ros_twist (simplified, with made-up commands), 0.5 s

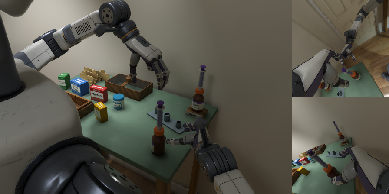R 487 -43 130, -3 89 -46, 100 4 1, 80, tips 15 -1 124, 24 94 125, 7 94 125, -10 41 66, -21 39 60. L 440 60 302, 3 -6 -100, -28 96 -7, 80, tips 15 1 124, 24 -94 126, 7 -94 125, -10 -40 66, -21 -39 59. Base. Camera -4 -377 608, 61 61 -50, 71 -70 1

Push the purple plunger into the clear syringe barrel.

right_twist: {linear: {x: 0.001, y: -0.007, z: 0.012}, angular: {x: 0.00, y: 0.00, z: 0.00}}
right_gripper: {position: 0.080}
right_thumb: {thumb_x: 0.000, thumb_y: 0.000, thumb_z: 0.000}
right_index: {index_x: 0.000, index_y: 0.000, index_z: 0.000}
right_middle: {middle_x: 0.000, middle_y: 0.000, middle_z: 0.000}
right_ring: {ring_x: 0.000, ring_y: 0.000, ring_z: 0.000}
right_little: {little_x: 0.000, little_y: 0.000, little_z: 0.000}
left_twist: {linear: {x: 0.000, y: 0.000, z: 0.000}, angular: {x: 0.00, y: 0.00, z: 0.00}}
left_gripper: {position: 0.080}
left_thumb: {thumb_x: 0.000, thumb_y: 0.000, thumb_z: 0.000}
left_index: {index_x: 0.000, index_y: 0.000, index_z: 0.000}
left_middle: {middle_x: 0.000, middle_y: 0.000, middle_z: 0.000}
left_ring: {ring_x: 0.000, ring_y: 0.000, ring_z: 0.000}
left_little: {little_x: 0.000, little_y: 0.000, little_z: 0.000}
cmd_vel: {linear: {x: 0.000, y: 0.000}, angular: {z: 0.000}}
